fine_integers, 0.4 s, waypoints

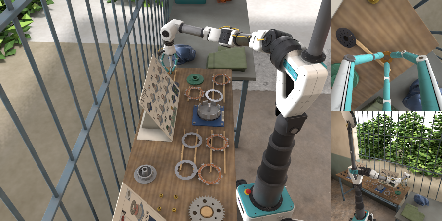R 435 -734 32, 0 -1 -100, -3 -100 1, 21, tips 0 -16 199, 15 9 199, -16 9 200. Base. Camera 683 931 1257, -9 -72 -68, -98 17 -5
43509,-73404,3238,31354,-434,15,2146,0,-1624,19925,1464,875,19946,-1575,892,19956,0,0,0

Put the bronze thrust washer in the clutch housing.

38614,-58233,6743,31419,-441,7,672,0,66,19365,-693,-336,19058,638,-390,19055,-5,0,0
